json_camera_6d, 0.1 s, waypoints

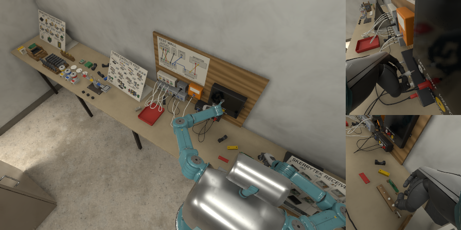R 553 306 1250, -22 52 82, 18 -81 56, 11, tips 18 29 106, 18 65 107, 6 44 74. L 292 -32 1516, 43 21 88, 84 27 -48, 1, tips 18 -35 106, 20 -56 108, 6 -46 62. Base. Camera 1418, 1 -54 -84
{"right": {"position": [0.553, 0.306, 1.250], "rotation": [-0.958, -0.274, -0.083, 0.182, -0.807, 0.562], "gripper": 0.011, "thumb": [0.018, 0.029, 0.106], "index": [0.018, 0.065, 0.107], "middle": [0.006, 0.044, 0.074]}, "left": {"position": [0.292, -0.032, 1.516], "rotation": [0.338, -0.939, 0.056, 0.836, 0.272, -0.477], "gripper": 0.001, "thumb": [0.018, -0.035, 0.106], "index": [0.020, -0.056, 0.108], "middle": [0.006, -0.046, 0.062]}, "base": [0.000, 0.000, 0.000]}

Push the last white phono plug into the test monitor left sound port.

{"right": {"position": [0.553, 0.306, 1.249], "rotation": [-0.958, -0.274, -0.084, 0.182, -0.807, 0.561], "gripper": 0.011, "thumb": [0.018, 0.028, 0.106], "index": [0.017, 0.066, 0.107], "middle": [0.006, 0.044, 0.074]}, "left": {"position": [0.296, -0.035, 1.524], "rotation": [0.297, -0.953, 0.051, 0.859, 0.243, -0.451], "gripper": 0.000, "thumb": [0.019, -0.045, 0.102], "index": [0.021, -0.047, 0.103], "middle": [0.006, -0.044, 0.063]}, "base": [0.000, 0.000, 0.000]}
